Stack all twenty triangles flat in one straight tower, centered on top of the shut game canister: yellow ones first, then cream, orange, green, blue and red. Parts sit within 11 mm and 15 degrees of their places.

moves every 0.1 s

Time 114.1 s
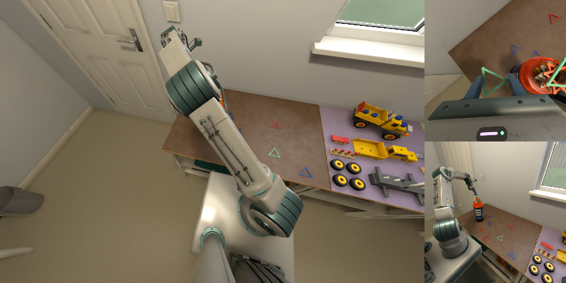C561 R482621409529592527567500426056e490555311

R524462474499502500500
R528471469
R531480465500502500500
R533491462
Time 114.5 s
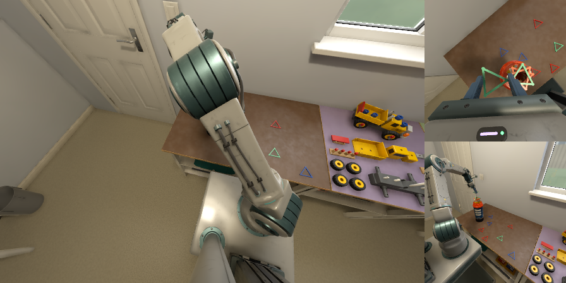C561 R494610395529592526566501424056e497540298

R533501463e516474468
R528509469499501500500
R520511477499502500500
R513508486
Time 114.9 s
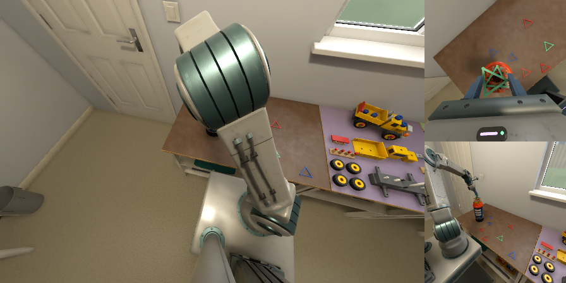C561 R505614383530592525564500423056e504531287

R507504493
R503502496
hold
hold
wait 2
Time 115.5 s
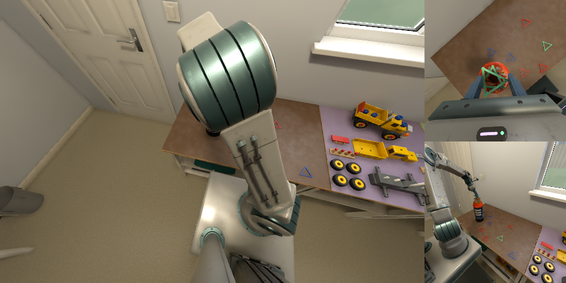C561 R506614382530592525564500423056e505530286

R500506500
R500512500
R500511500
R500507500500500500517
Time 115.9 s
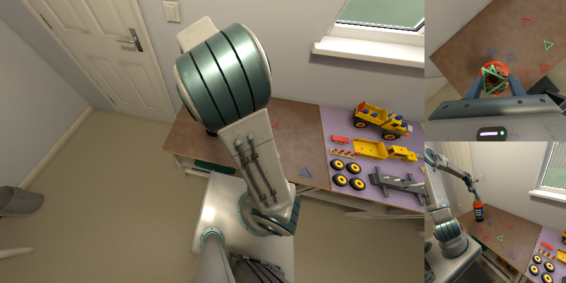C561 R506618382530592525564500423056e504531287

hold
hold
R500500500
hold
hold
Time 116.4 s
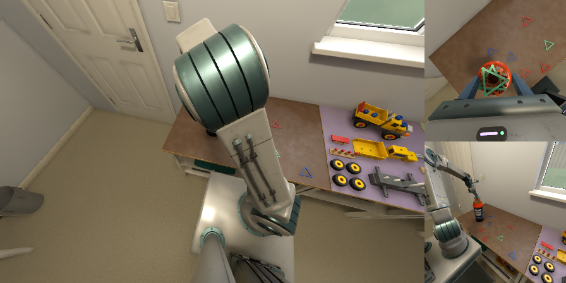C561 R506619382530592525564500423073e503531287

R500492500
R503485499
R516484492499500501500
R530489485497500503500
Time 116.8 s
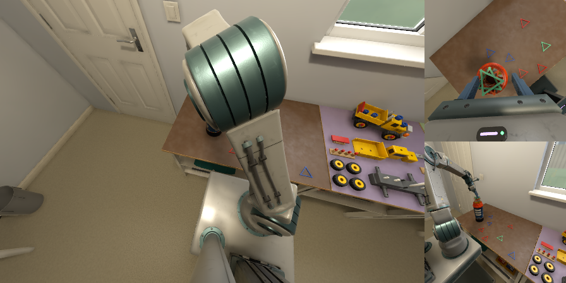C561 R510614380529593524564500423073e507529285

R543494480496500505500
R549499477496499505500
R550506476495499505500
R549513476495500506500
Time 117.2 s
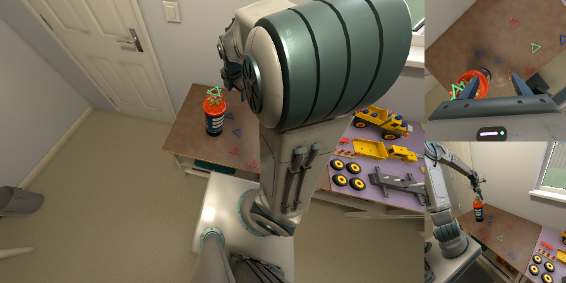C561 R530614370521596518565500424073e522522280

R547519477495500506500
R546523478495500505500
R544528479495500505500
R542531480495500505500
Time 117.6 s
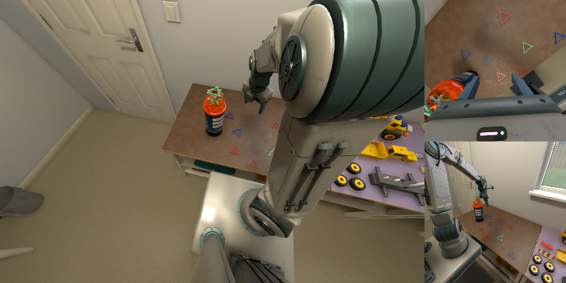C561 R549625361513598511565500424073e531520280

R540534480495499505500
R538536481495499505500
R536539482495500506500
R534541483495500506500
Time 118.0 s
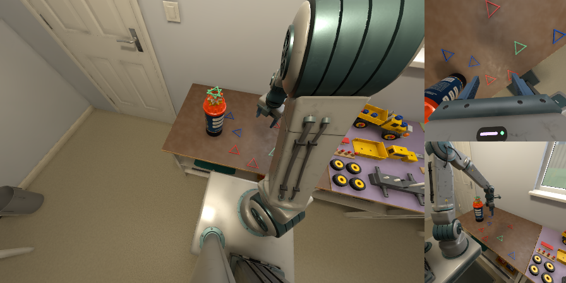C561 R564639354506600505565500424073e534523290

R534542483496500505500e511516538
R533543484496499505500
R530544485495499505500
R530545485495499505500
